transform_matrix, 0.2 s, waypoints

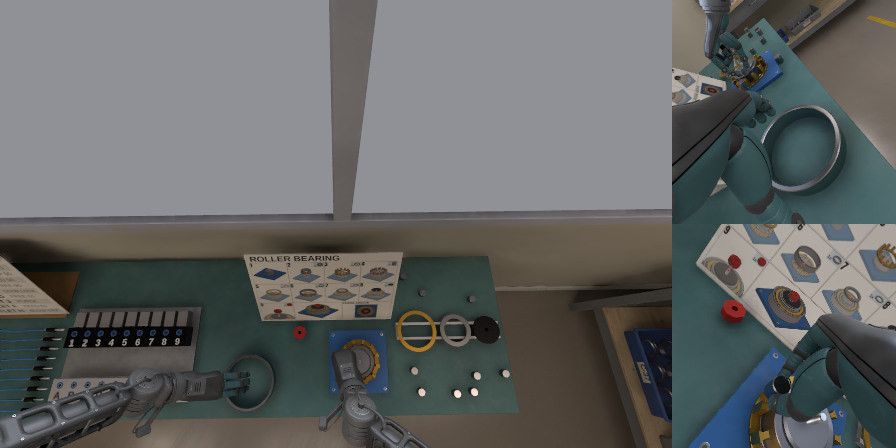R 153 -12 76, 0 1 -100, 98 21 0, 8, tips 15 30 124, 16 61 125, 7 45 63, -10 43 56. L 98 321 98, 0 0 -100, -2 100 0, 96, tips 15 30 113, 21 -123 113, 4 -123 114, -13 -124 111. Base. Head 0 69. Camera 216 0 1030, 36 0 -93, 0 -100 0
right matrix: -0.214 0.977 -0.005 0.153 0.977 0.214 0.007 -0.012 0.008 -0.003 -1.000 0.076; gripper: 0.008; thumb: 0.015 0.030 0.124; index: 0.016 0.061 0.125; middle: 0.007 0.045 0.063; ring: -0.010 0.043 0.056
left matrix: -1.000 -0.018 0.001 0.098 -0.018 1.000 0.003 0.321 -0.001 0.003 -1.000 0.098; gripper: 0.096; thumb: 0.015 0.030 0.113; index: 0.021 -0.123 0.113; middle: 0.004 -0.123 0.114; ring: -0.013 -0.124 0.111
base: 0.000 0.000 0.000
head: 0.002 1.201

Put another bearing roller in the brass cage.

right matrix: -0.213 0.977 -0.005 0.154 0.977 0.213 0.008 -0.013 0.009 -0.003 -1.000 0.073; gripper: 0.000; thumb: 0.017 0.046 0.119; index: 0.018 0.045 0.120; ring: -0.010 0.043 0.055
left index: 0.021 -0.123 0.112
